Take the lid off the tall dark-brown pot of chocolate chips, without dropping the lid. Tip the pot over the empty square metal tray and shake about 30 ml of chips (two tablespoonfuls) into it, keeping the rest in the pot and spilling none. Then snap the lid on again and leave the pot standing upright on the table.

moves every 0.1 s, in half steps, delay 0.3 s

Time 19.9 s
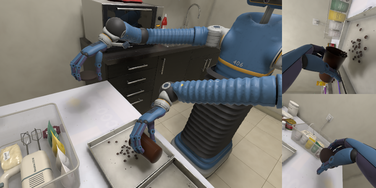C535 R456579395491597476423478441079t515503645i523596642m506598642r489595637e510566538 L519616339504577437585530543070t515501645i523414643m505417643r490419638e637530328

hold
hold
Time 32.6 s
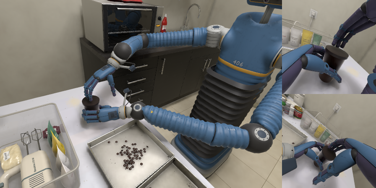C535 R466608402495598479421483440112t515478641i523605642m506606642r489606638e513577547 L454625396425537555563516576072t514503643i523414643m506417643r489419638e626606351

R504516500m500499501
R503520499m500498502
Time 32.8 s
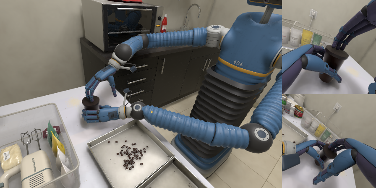C535 R467609402495598479421483441112t515478641i523605642m506606641r489606638e513578548 L454625396425537555563516576072t514503643i523414643m506417643r489419638e626606351

hold
Rm500497503
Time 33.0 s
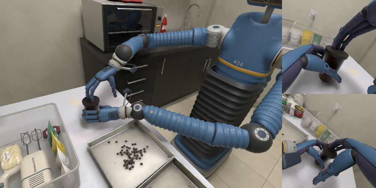C535 R467610402494597478422482441113t515478641i523605642m506607640r489606638e513578548 L454625396425537555563516576072t514503643i523414643m506417643r489419638e626606351

Lt502479503m500514495r500504500
Rm499496504
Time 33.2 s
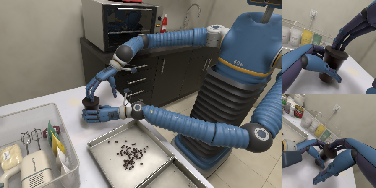C535 R467610402493597478422481441112t515478641i523605642m506607640r489606638e514578549 L454625396425537555563516576072t514503643i523414643m506417643r489419638e626606351

R503512499 Lt501484503i499510499m500511497r500503500
R503498499 Lt500495501i500503500m500504499r500501500
R501480498 Lt499501501i500499500m500500501r500500499
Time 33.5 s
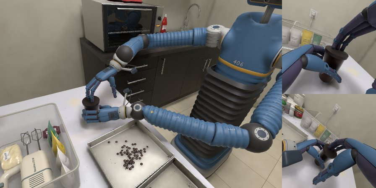C535 R467610402492597477422480441112t515478641i523605642m507607641r489606638e514579549 L454625396425537555563516576072t514503643i523414643m506417643r489419638e626606351

R501454498m500496502 Lt499501502m500499500r500499500
R506428501m500499500 L503496499t500499501i500499500r500499500
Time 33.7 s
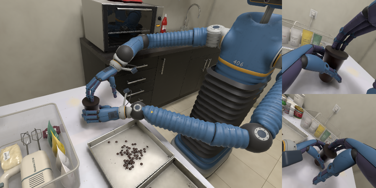C535 R467610402492597477422480441112t515478641i523605642m506607642r489606638e514579549 L454625396425537555563516576072t514503643i522414643m506416643r489419638e626606351

R515418505m500502498 Lt500501499i500499500m500499500r500498500
R522422514 Lt500504498i500497500m500497500r500497500
